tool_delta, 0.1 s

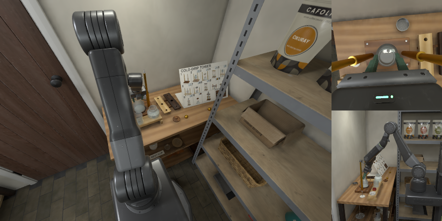R -199 607 674, -16 93 33, 90 0 43, 48. Base. Camera 1458, 0 73 68, 100 0 0

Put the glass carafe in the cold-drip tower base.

R499501505500500500490 B500500500
